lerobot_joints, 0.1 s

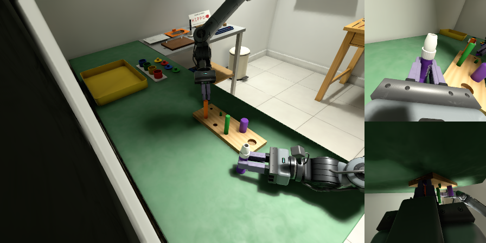R joints -38 33 9 89 -51 3 170, 218 -326 42, 39 59 -71, -84 54 -2, 9. L joints -9 6 -12 59 -48 24 154, 358 15 54, 57 -81 -14, -82 -58 0, 25. Torso joints 584. Base. Camera 674 212 535, -38 -64 -67, -82 56 -8
{"right_j1.pos": -37.7, "right_j2.pos": 32.6, "right_j3.pos": 9.4, "right_j4.pos": 88.8, "right_j5.pos": -51.4, "right_j6.pos": 3.3, "right_j7.pos": 169.7, "right_grip.pos": 10, "left_j1.pos": -8.9, "left_j2.pos": 5.8, "left_j3.pos": -11.5, "left_j4.pos": 59.4, "left_j5.pos": -47.8, "left_j6.pos": 23.9, "left_j7.pos": 154.0, "left_grip.pos": 26, "t1.pos": 583.5, "forward.pos": 0.0, "left.pos": 0.0, "turn_left.pos": 0.0}

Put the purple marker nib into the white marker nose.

{"right_j1.pos": -40.9, "right_j2.pos": 32.5, "right_j3.pos": 10.0, "right_j4.pos": 95.2, "right_j5.pos": -49.6, "right_j6.pos": 1.3, "right_j7.pos": 166.2, "right_grip.pos": 0, "left_j1.pos": -8.9, "left_j2.pos": 5.8, "left_j3.pos": -11.5, "left_j4.pos": 59.4, "left_j5.pos": -47.7, "left_j6.pos": 23.8, "left_j7.pos": 154.0, "left_grip.pos": 0, "t1.pos": 583.4, "forward.pos": 0.1, "left.pos": -0.1, "turn_left.pos": 0.0}
